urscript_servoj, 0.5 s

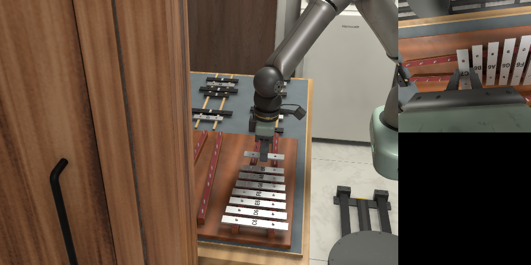R joints -21 33 23 100 -16 50 49, 454 324 939, 0 0 -100, -3 100 0, 24. Torso joints 515. Base. Camera 351 1443 1714, 21 -82 -53, -97 -23 -3
servoj([-0.3679, 0.5757, 0.3956, 1.7434, -0.2814, 0.8758, 0.8617])
rq_move(200)
set_torso([0.515])
set_base([0.000, 0.000, 0.0000])

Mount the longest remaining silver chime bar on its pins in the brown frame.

servoj([-0.3680, 0.5893, 0.3951, 1.7446, -0.2834, 0.8699, 0.8542])
rq_move(207)
